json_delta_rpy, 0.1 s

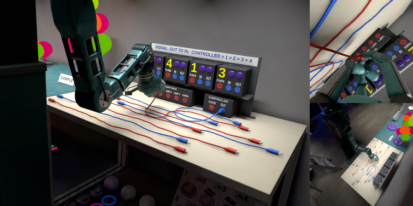R 566 41 69, 82 20 -53, 47 27 84, 21, tips 0 30 106, 12 7 151, -11 6 150. Base. Camera -373 -567 367, 80 52 -29, 56 -82 8

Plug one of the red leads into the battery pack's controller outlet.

{"arm": {"position": {"x": 7.3, "y": -12.8, "z": -0.1}, "rotation": {"roll": 1.1, "pitch": 0.7, "yaw": -3.5}}}
